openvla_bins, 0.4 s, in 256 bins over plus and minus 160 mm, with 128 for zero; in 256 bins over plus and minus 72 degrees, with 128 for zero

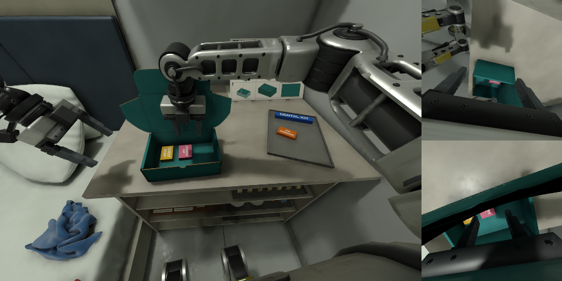R -71 -26 449, -1 63 77, 100 0 1, 53. L -300 15 379, 50 55 67, -14 -71 69, 100. Base. Head -11 46. Camera 415, 0 -70 -72

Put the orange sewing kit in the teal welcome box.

207 131 117 118 160 167 130 128 128 128 128 128 128 232 128 128 128 128 128
